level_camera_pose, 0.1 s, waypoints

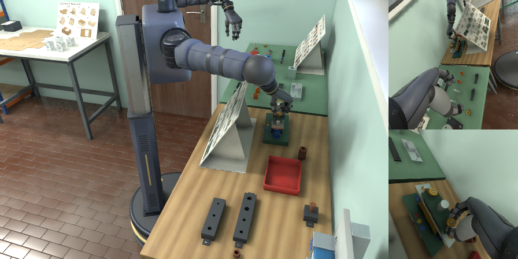R 348 739 1197, 0 100 0, 97 0 25, 21, tips 15 28 124, 24 64 125, 6 64 125, -10 40 64, -21 39 58. L 188 579 1769, 0 100 0, -45 0 89, 57, tips 15 -11 124, 24 -82 125, 6 -83 126, -10 -40 66, -21 -40 59. Base. Camera 1672, -2 56 83, 100 4 0
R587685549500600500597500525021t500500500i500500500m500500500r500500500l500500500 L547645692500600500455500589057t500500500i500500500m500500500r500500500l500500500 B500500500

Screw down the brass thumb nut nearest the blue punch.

R587685549500600500595500469006t501513497i499494499m500494498r500500497l501501498 L547645692500600500455500589056r500499499
